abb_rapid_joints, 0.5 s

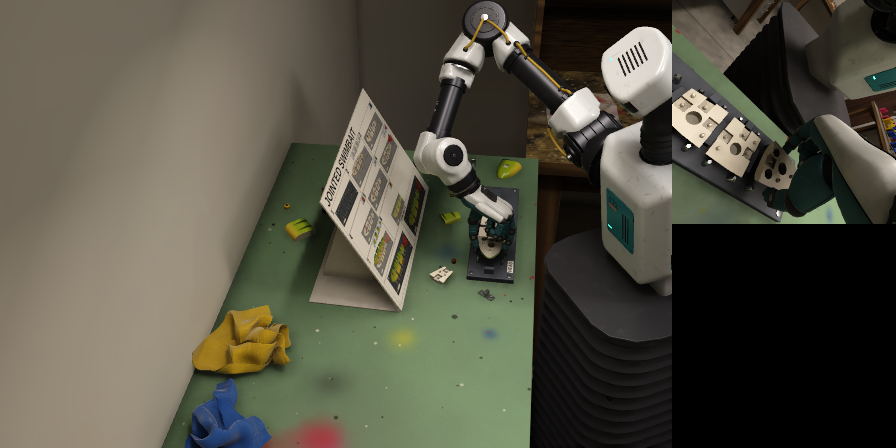R joints -16 120 129 -39 60 44, 262 -199 52, 11 19 -98, -86 51 0, 30, tips 15 15 125, 15 75 125, 7 45 63, -10 43 56, -22 42 51. Torso joints 204. Base. Camera 952 1013 1226, -22 -75 -63, -95 32 -5
MoveAbsJ [-16.5,120.2,129.0,-38.5,60.0,43.7], vmax, fine, tool0;
g_MoveTo 29.8;
Set_thumb [15.4,15.0,124.6];
Set_index [15.3,74.7,125.2];
Set_middle [6.7,45.0,62.7];
Set_ring [-10.0,42.7,56.0];
Set_little [-21.9,41.8,50.7];
Set_torso [203.6];
Set_base [0.0,0.0,0.0];

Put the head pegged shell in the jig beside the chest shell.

MoveAbsJ [-18.1,119.6,128.8,-38.6,58.6,42.8], vmax, fine, tool0;
g_MoveTo 14.4;
Set_thumb [16.1,23.4,124.2];
Set_index [16.1,66.2,124.0];
Set_middle [6.7,45.0,62.6];
Set_ring [-10.3,42.1,56.3];
Set_little [-21.1,41.0,51.4];
